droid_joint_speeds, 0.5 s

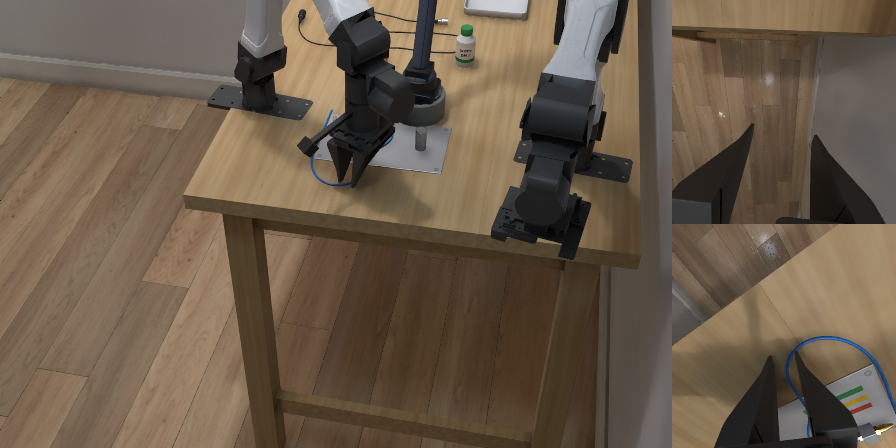R joints 60 12 115 54 91 -105, 254 -51 820, 0 -2 -100, -25 -97 2, 24. L joints 0 27 72 83 88 -3, 397 296 917, -4 -3 -100, 5 100 -3, 62. Camera 1409 379 1809, -70 -27 -66, -34 94 -3

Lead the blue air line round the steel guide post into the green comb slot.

[-0.17, -0.32, -0.26, 0.56, -0.01, 0.70, 0.68, 0.72, -0.20, 0.27, -0.08, 0.00, -0.55, 0.68]
